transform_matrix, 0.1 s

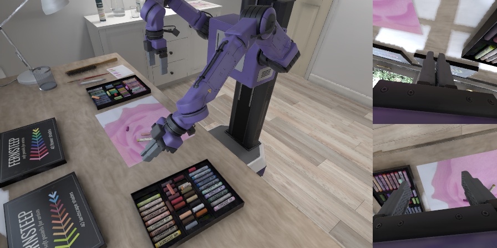R 485 -59 175, 0 0 -100, 0 100 0, 94. L 722 285 79, 64 -23 -73, 19 97 -14, 8. Camera 882 728 581, -44 -63 -64, -82 57 0
right matrix: -1.000 0.000 0.001 0.485 0.000 1.000 0.001 -0.059 -0.001 0.001 -1.000 0.175; gripper: 0.094
left matrix: -0.742 0.192 0.643 0.722 0.051 0.972 -0.232 0.285 -0.669 -0.139 -0.730 0.079; gripper: 0.008

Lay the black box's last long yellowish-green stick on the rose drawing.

right matrix: -1.000 0.000 0.000 0.485 0.000 1.000 0.001 -0.059 0.000 0.001 -1.000 0.175
left matrix: -0.749 0.096 0.655 0.744 -0.057 0.976 -0.209 0.341 -0.660 -0.194 -0.726 0.074; gripper: 0.009
